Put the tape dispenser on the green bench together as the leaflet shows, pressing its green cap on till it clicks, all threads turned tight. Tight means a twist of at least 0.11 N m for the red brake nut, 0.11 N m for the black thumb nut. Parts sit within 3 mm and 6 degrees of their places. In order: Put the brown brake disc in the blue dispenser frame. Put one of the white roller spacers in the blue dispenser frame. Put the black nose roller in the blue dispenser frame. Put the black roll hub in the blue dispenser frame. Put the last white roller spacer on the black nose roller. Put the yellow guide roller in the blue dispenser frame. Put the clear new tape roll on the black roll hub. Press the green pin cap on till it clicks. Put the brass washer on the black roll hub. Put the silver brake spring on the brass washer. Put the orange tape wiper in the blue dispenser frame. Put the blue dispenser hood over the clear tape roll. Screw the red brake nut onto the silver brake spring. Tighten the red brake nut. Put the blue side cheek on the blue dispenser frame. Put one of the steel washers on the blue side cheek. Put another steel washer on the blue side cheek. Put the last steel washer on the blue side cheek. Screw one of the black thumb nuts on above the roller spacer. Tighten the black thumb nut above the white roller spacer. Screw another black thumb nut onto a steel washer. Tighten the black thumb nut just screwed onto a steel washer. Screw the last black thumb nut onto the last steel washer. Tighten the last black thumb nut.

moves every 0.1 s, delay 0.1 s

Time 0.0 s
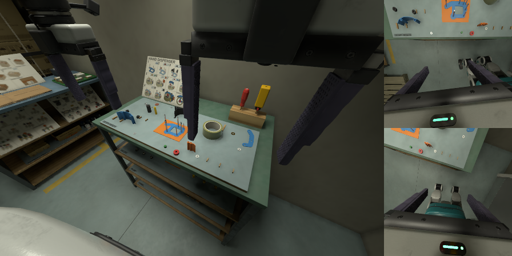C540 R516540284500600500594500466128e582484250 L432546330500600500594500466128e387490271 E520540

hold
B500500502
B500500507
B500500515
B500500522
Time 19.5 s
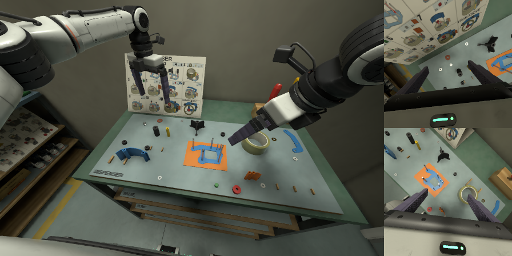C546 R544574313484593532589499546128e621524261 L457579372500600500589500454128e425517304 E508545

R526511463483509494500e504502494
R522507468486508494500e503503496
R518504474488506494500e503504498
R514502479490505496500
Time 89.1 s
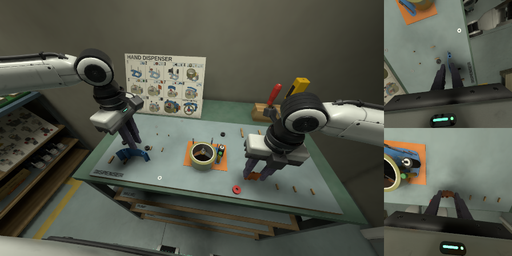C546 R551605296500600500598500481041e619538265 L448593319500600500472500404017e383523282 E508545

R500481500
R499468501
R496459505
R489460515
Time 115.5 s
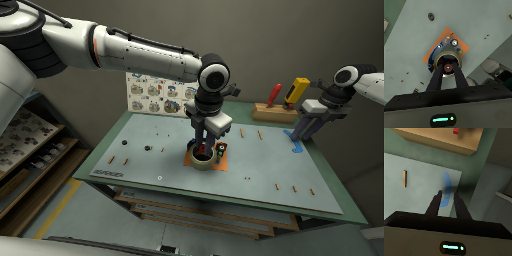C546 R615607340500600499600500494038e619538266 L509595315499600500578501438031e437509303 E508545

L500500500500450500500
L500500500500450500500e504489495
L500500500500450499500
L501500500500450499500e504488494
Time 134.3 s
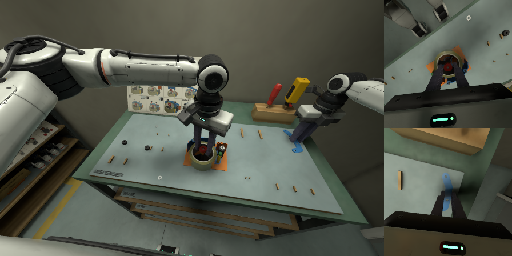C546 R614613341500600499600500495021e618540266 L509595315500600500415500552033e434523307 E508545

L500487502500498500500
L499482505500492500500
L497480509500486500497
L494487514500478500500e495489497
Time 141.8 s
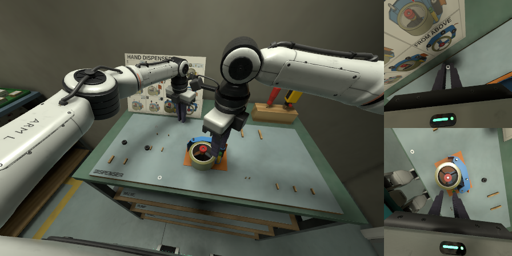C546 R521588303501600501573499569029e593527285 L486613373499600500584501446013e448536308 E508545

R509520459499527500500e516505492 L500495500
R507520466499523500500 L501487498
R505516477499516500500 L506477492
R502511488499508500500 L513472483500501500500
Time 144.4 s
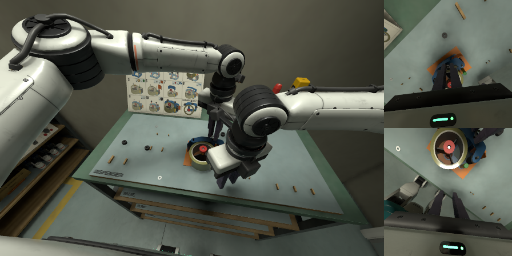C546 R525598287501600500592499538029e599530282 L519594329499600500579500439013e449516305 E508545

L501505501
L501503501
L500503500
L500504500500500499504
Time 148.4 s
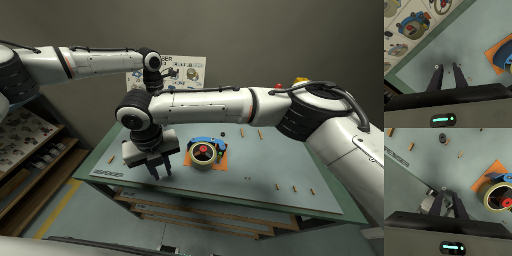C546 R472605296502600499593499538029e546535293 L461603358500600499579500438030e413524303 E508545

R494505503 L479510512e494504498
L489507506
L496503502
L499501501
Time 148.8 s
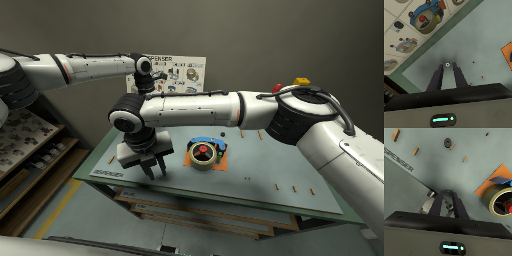C546 R470607297501600500592499538029e545536292 L454607362500600500579500438030e411526302 E508545

hold
hold
R500504500500501500497
R500509499500501500496
R500513499
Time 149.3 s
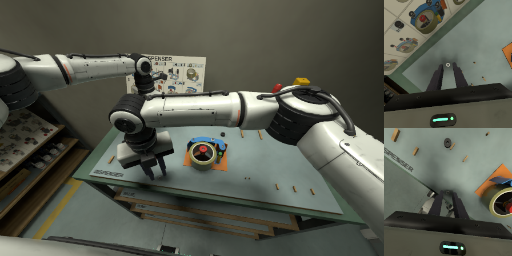C546 R470608297501600500593499537029e545537292 L454607362499600500579500438030e411526302 E508545

R500514500
R500510500500500501497
R500505500
R501502500500500500497
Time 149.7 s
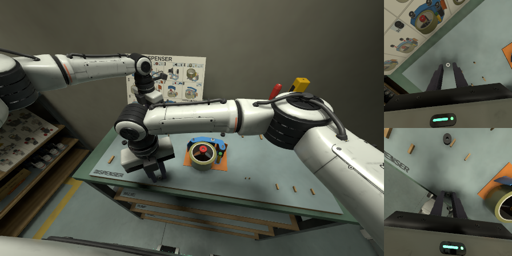C546 R470613297500600500593500537023e545539292 L455607362499600500579500438030e411526302 E508545

hold
R500502500500500499497
hold
R501502500500500500497
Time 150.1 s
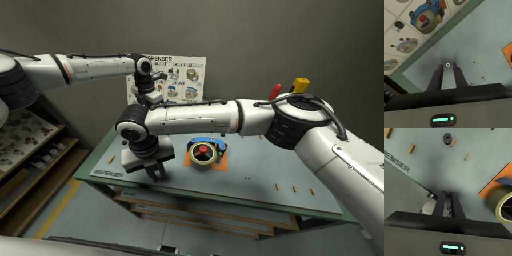C546 R470613297500600500593500537017e545539293 L455607362499600500579500438030e411526302 E508545

hold
R501502500500500499497
hold
R501502500500500500497
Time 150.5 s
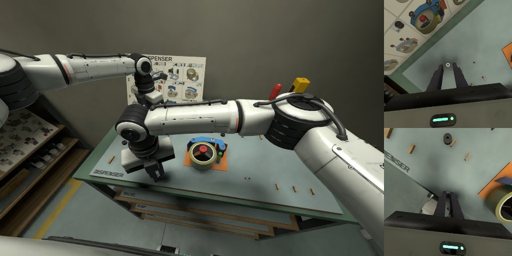C546 R470613297500600500593500537013e545539292 L455607362499600500579500438030e411526302 E508545

hold
R501500500
R501492501500500499508
R504481502e503486501
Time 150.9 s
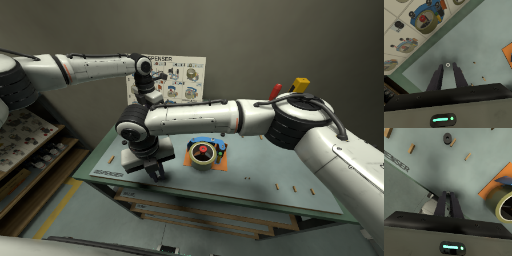C546 R471612297500600500593500537013e545539292 L455607362499600500579500438030e411526302 E508545

R513471505
R525466510
R536467514
R542470516
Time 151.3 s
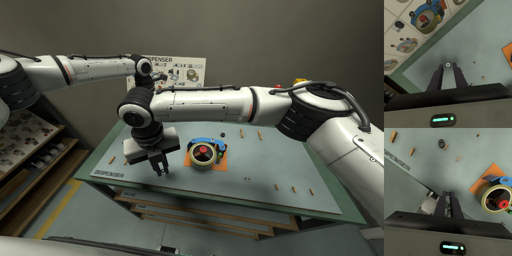C546 R478600300500600500593500537013e555532294 L455608362499600500579500438030e411527302 E508545

R543472517
R544473518
R546479518
R548486519e538493491
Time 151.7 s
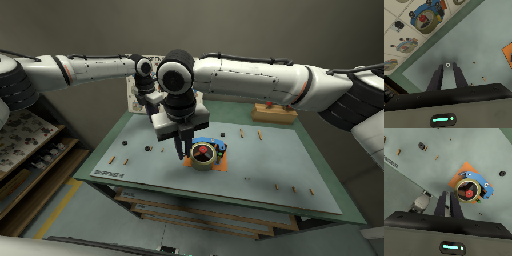C546 R498588308500600500593500537013e573528292 L455608362500600500579500438030e411527302 E508545

R549494520e538496489
R549501519
R544510517
R536517515
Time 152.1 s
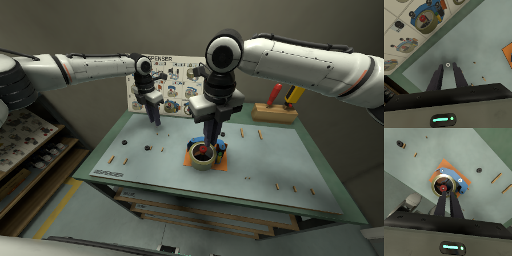C546 R517585316500600500593500537013e586526288 L455607362499600500579500438030e411526302 E508545

R522518509
R509515504
R502510501
R500505500
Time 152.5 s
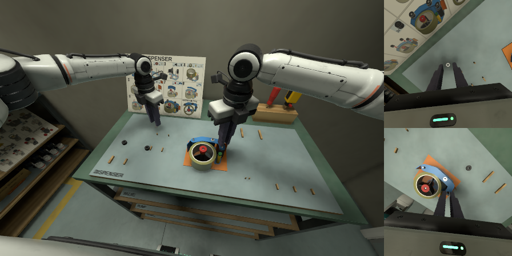C546 R527592320500600500593500537013e593531286 L454607362499600500579500438030e411526302 E508545

R500503500
hold
hold
hold
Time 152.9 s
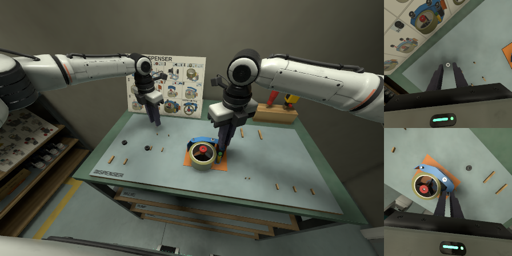C546 R527594320501600500593499537013e593532286 L455607362499600500579500438030e411526302 E508545

R501500498500500500492
R501501496
R501503497
R500505499
R499505500
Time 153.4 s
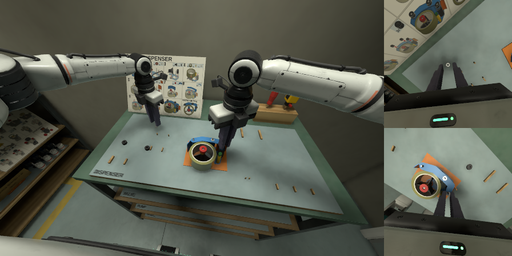C546 R528595319501600500593499537012e594532285 L455607362499600500579500438030e411526302 E508545

R499504501500500500504
R500503501
R500503500
R500502500
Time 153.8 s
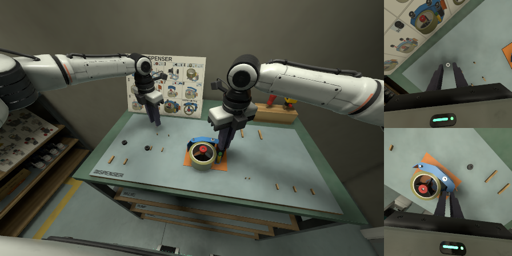C546 R528596319501600500593499537012e594533285 L455607362499600500579500438030e411526302 E508545

R500501500
hold
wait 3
R500501500500500500508 L499504500500500500497
R500503500 L499509500
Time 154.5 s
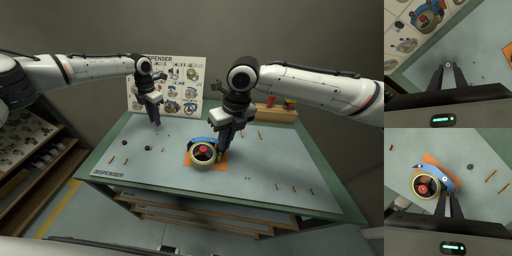C546 R528597319501600500593499537012e594533285 L455607362499600500579500438030e411526302 E508545

R500503500 L500513500
R500502500500500500510 L500514499
R500501500500500500508 L500511499
L500506500500500500497
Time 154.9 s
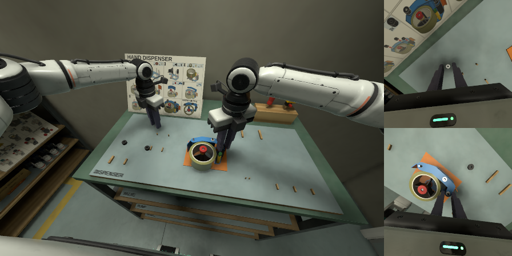C546 R528598319501600500593499537022e594534285 L454612362499600500579500438027e411529303 E508545

hold
L500502500500500500497
hold
L499502500500500500497
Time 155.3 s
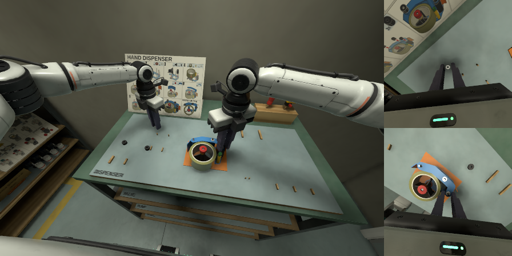C546 R528598319501600500593499537021e594534285 L454613362500600500579500438021e411529303 E508545

hold
L499502500500500500497
hold
L499502500500500500497
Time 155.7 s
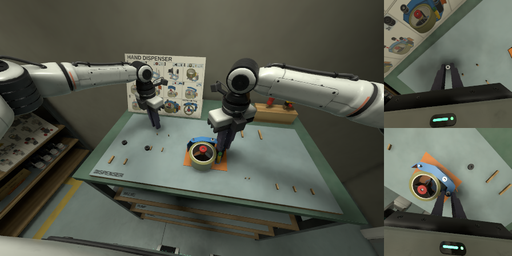C546 R528598319501600500593499537021e594534285 L454613362500600500579500438016e411529303 E508545

hold
L499502500500500501497
hold
hold
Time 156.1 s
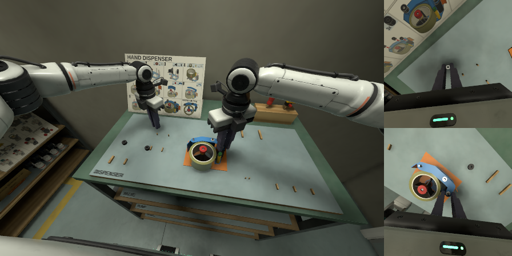C546 R528598319501600500593499537021e594534285 L454613362500600500579501438013e411529303 E508545

hold
R500499500
R500493500500499500500
R501486502500497500500
R501482506500490500500
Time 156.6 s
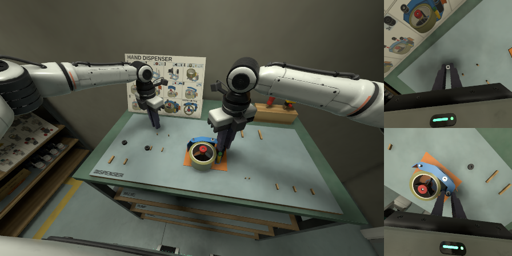C546 R528596319501600500592499538021e594533285 L454613362500600500579501438013e411529303 E508545

R502483510500482500515e498489500
R503490513499474500500
R504497516500469500500
R504501517500467500500
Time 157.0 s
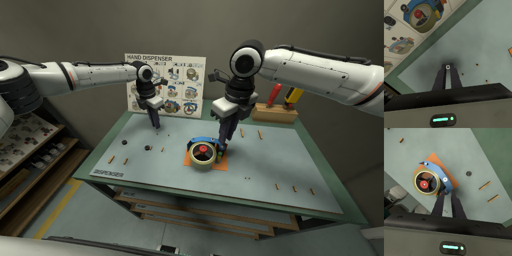C546 R529590323500600500580500561021e593530286 L454613362500600500579501438013e411529303 E508545

R504502518500466500500
R504503518500466500500
R504504517501466500500 L500501500
R505506517501466500500e496501502 L500495499
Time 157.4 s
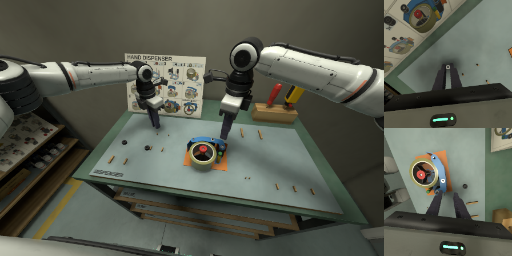C546 R530590331500600499539500592036e590531287 L454613362500600500579501438013e411529303 E508545

R505508517501466499500e495500502 L502487498
R504511517501466500500e493504503 L509477494e500486498
R504514517500466500500e493507503 L518472487e502482498
R505517517500466500500e492508503 L528474480e505483499
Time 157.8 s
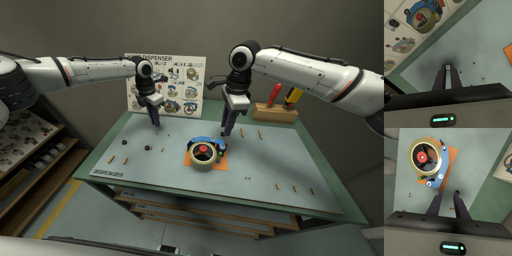C546 R533595339500600500482500598036e587533288 L457605360499600501579501438013e411524302 E508545

R504518517501466500500e492509503 L536479474e508486500
R504519516501468500500e493509503 L540481471e512486501
R503518514501472500500 L541482470e515487502
R502514509501481500500 L541483470e517488502
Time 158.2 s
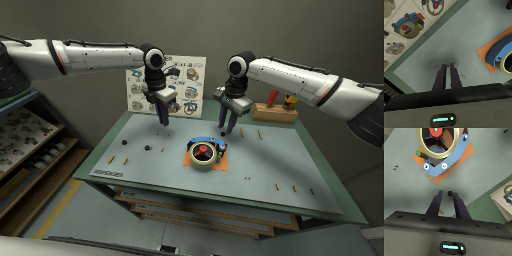C546 R534603346500600500437500578036e583537290 L473596348499600501579501438013e416518302 E508545

R502510505501490500500 L541483470e520487502
L541484470e522488502
R500501500500499500500 L539489471e523489501
L532499476
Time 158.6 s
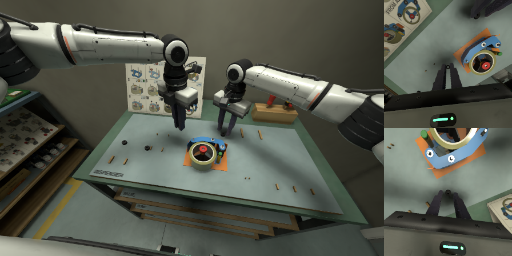C546 R535607348500600501427499568036e583539290 L491589335499600501579501438013e426512303 E508545

L524508482
L514511490
L506510496
L501507499
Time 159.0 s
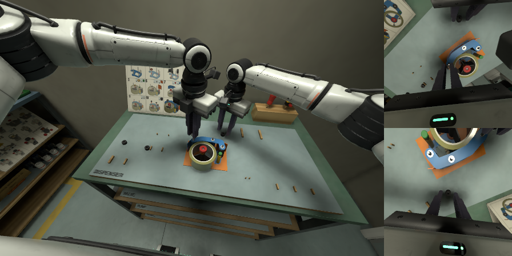C546 R535607348500600500427500568036e583538290 L500592328499600500579501438013e431513304 E508545

L500504500500500499500
L500503500
hold
hold
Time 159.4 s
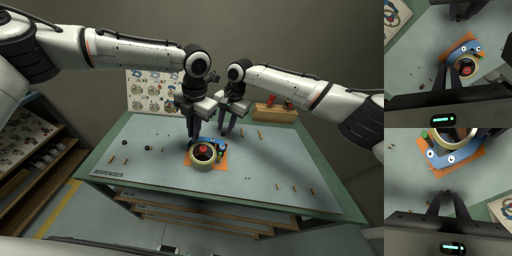C546 R535606348500600500427500568036e583538290 L501594328500600500579500438013e430514305 E508545

hold
L500503500500500500495
L500505501
L500505501
L501504501
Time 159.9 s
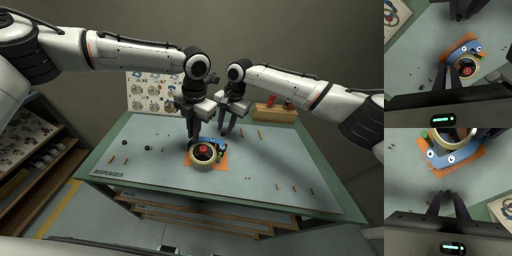C546 R535606348500600500427500568036e583538290 L500595328500600500579500438012e430515305 E508545

L501504500500500500504
L500504500
hold
hold
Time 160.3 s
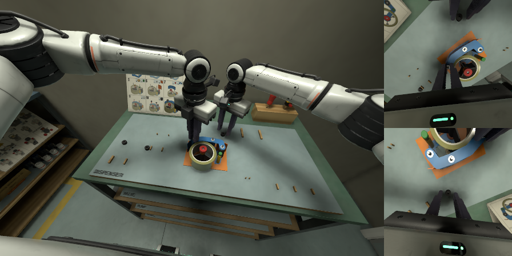C546 R535606348500600500427500568036e583539290 L501597329500600500579500438012e431516305 E508545

hold
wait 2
R500506500 L500501500
R499512501 L500503500
R499512501 L500503500
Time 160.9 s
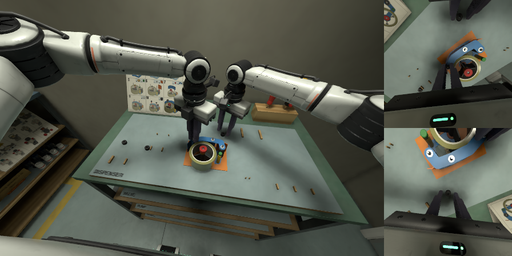C546 R535609348500600500427500568036e582540290 L501597329500600500579500438012e431516305 E508545

R500508501500500500473 L500502500500500500510
R501504500 L500501500500500500509
R500502500
hold
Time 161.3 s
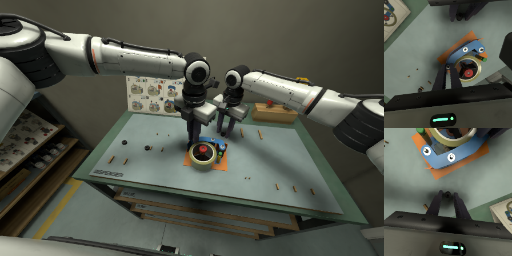C546 R534611348500600500427500568032e582541290 L501598329500600500579500438020e431516305 E508545

hold
hold
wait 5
L499494499500499500500
L497488499500496500500
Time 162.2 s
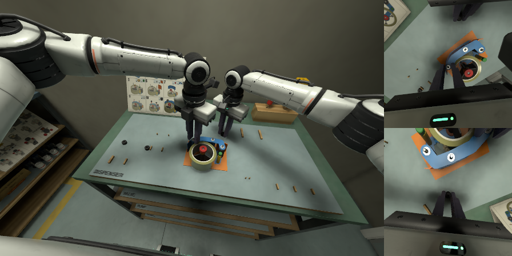C546 R534611348500600500427500568018e582541290 L500598329500600500579500439021e430516305 E508545

L492485500500489500500
L487486501500482500515e489488495
L481492501500475500500e484489494
L476498500500469500500e480494494
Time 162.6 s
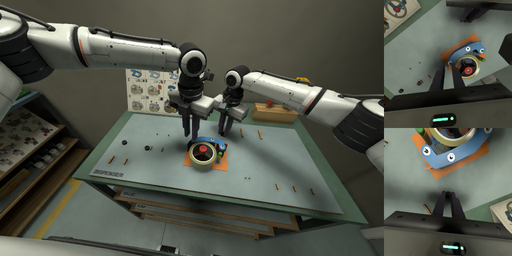C546 R534612348500600500427500568018e582541290 L496592328500600500590500456021e425512303 E508545

L474504500499467500500e479497494
R500498500 L474506500500467500500e480498494
R500492499500499500500 L475507500500466500500e480497493
R499484496500497500500 L475508500500466500500e481498493
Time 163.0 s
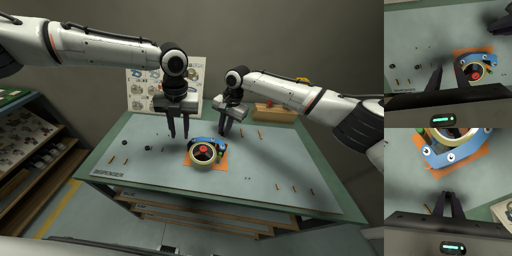C546 R534611348500600500427500568018e582541290 L486593328500600500600500499036e418510301 E508545

R497474489500489500500 L474509500499467500500e481498492
R495468480500480500500 L474509500500467500500e481500492
R493467472500473500500 L474508500500466500500e482500492
R491469467499469500500 L475509500500466500500
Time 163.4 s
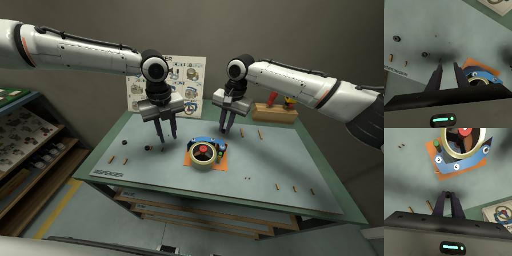C546 R533599342500600501413499550018e588534288 L473597328500600500584500555036e407510296 E508545

R490474465499467500500 L475509501500466501500
R491481466499466500500 L474508501500467500500
R492491469499469500500 L474508500500467500500
R493501473499474499500e506500497 L475509500499467500500
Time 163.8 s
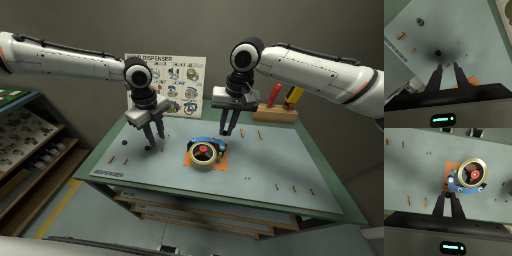C546 R529589329499600502400499508018e592531286 L463601329500600500551500586036e401511293 E508545

R495507482499483500500e503501498 L478510500499470500500e484508492
R497509491499491500500 L481510500500475500500e485510493
R499507496 L487509500500483501500e491507496
R499504499 L493507500500491501500
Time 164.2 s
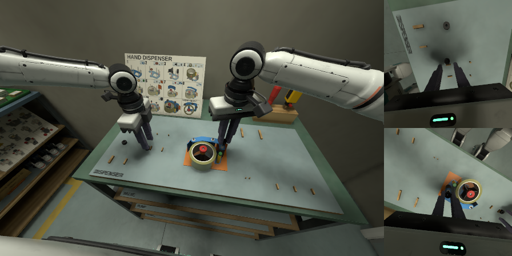C546 R527591320500600501402500480018e594532285 L453605328501600499508500600036e393514289 E508545

R500503500
R500502500
L500500500500500500500
hold
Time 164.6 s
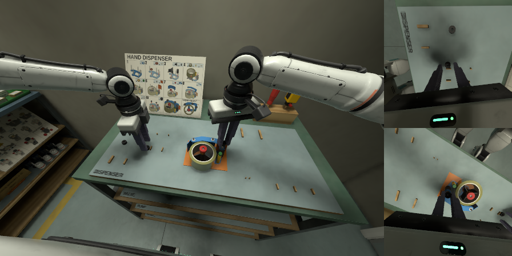C546 R527592320500600500402500480018e594532285 L452606328500600499500501600036e393515289 E508545

hold
R500503501
R500506501
R500507500
R500506500
R500505500
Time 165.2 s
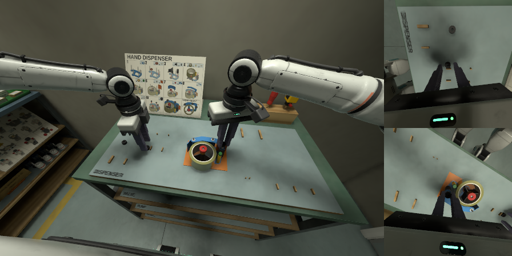C546 R527594320500600501402500480018e594533286 L452606328500600499500501600036e393515289 E508545

hold
hold
R499501500500521500500
R500501500500543501500
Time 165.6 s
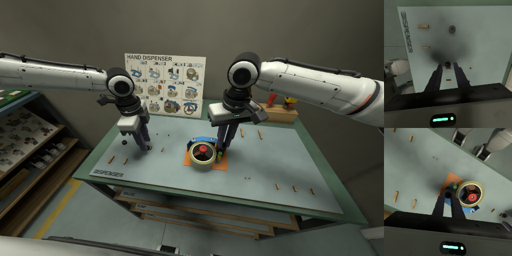C546 R527595320500600500402500480018e594534286 L452606329500600499500501600036e393515289 E508545

R500501500500551501500e500498500
R500501500500551500500
R500501500500551500500
R500501500500551500500
